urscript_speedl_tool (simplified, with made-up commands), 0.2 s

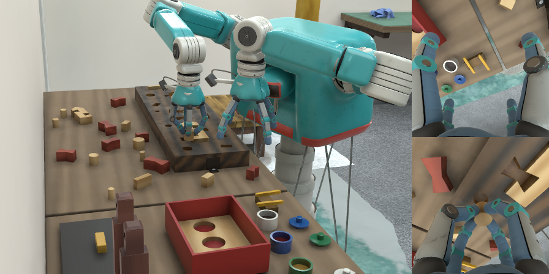R -34 499 1349, 0 100 1, 99 0 12, 19, tips 0 -11 122, 16 0 122, 0 21 123, -15 0 122. L 105 416 1142, 0 100 0, -53 0 85, 126, tips 0 73 123, 73 0 123, 0 -73 123, -73 0 123. Base. Camera 599, 1 36 93, 100 -3 0

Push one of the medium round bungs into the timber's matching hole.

right: speedl(in_tool([0.000, 0.000, 0.000, 0.00, 0.00, 0.00]), a=5)
right: rq_move(247)
right: set_thumb([0.000, -0.006, 0.001])
right: set_index([0.000, 0.000, 0.000])
right: set_middle([0.000, 0.000, 0.000])
right: set_ring([0.000, 0.000, 0.000])
left: speedl(in_tool([0.000, 0.000, 0.000, 0.00, 0.00, 0.00]), a=5)
left: rq_move(0)
left: set_thumb([0.000, 0.000, 0.000])
left: set_index([0.000, 0.000, 0.000])
left: set_middle([0.000, 0.000, 0.000])
left: set_ring([0.000, 0.000, 0.000])
set_base([0.000, 0.000, 0.00])
